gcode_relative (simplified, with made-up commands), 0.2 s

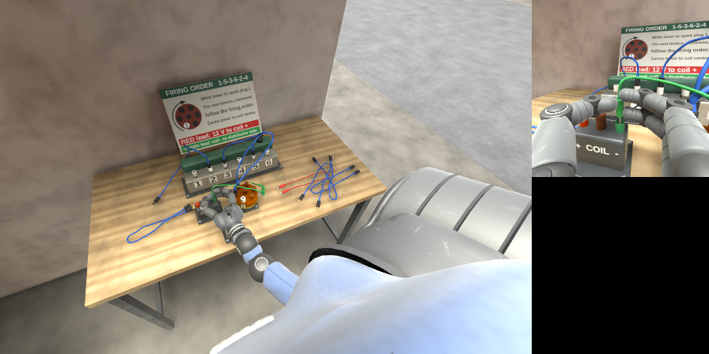R 690 -234 127, 100 -7 5, -6 -100 -6, 4, tips 0 -16 158, 15 7 160, -15 15 159. Base. Head -38 50. Camera 112 -53 900, 51 -40 -77, -62 -78 0

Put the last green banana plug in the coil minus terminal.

G91 G1 X-0.5 Y0.2 Z-3.1 A0.0 B0.0 C0.0 S0.0
